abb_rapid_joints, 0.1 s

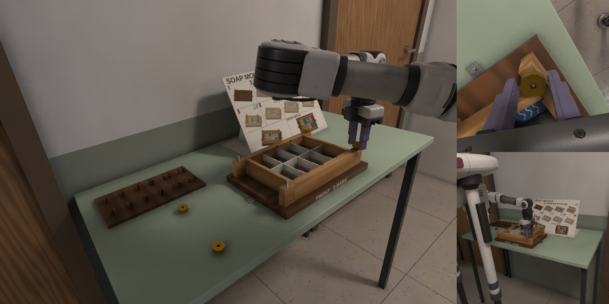R joints -47 100 91 139 84 82 22, 535 -125 89, 0 -1 -100, -92 39 0, 35. Torso joints 638. Base. Camera 168 612 445, 73 -53 -44, -61 -79 -7
MoveAbsJ [-46.8,99.8,90.9,138.6,84.1,81.8,21.6], vmax, fine, tool0;
g_MoveTo 34.7;
Set_torso [638.0];
Set_base [0.0,0.0,0.0];

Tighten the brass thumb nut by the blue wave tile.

MoveAbsJ [-46.7,101.5,91.6,138.8,83.6,80.0,-9.5], vmax, fine, tool0;
